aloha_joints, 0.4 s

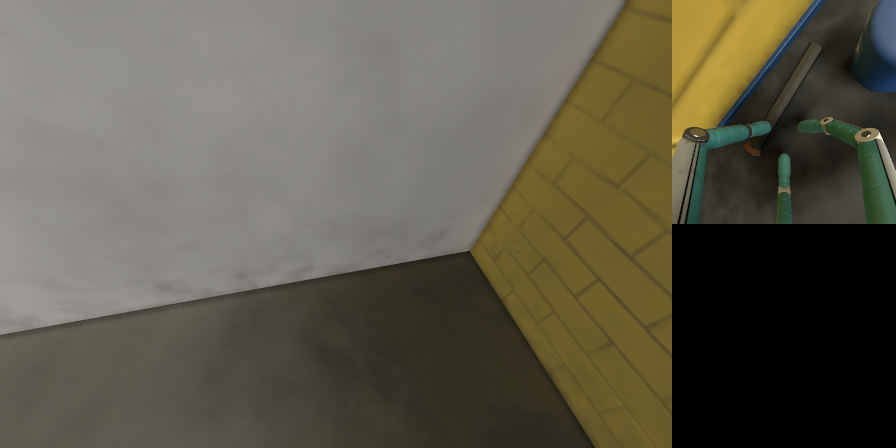R joints 85 18 -99 75 63 -70 -118, 785 -64 1002, 41 -7 -91, -91 -6 -41, 41, tips 0 -25 200, 23 13 199, -25 15 200. Torso joints 466. Base. Camera 2137 -1655 1567, -22 -62 -75, -94 33 1
[1.476, 0.312, -1.722, 1.308, 1.098, -1.230, -2.060, 0.23, 0.000, -0.025, 0.200, 0.023, 0.013, 0.199, -0.025, 0.015, 0.200, 0.466, 0.000, 0.000, 0.000]

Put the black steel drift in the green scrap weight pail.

[1.486, 0.248, -1.731, 1.153, 1.134, -1.244, -2.161, 0.22, 0.000, -0.025, 0.199, 0.022, 0.013, 0.199, -0.023, 0.013, 0.200, 0.466, 0.000, 0.000, 0.000]
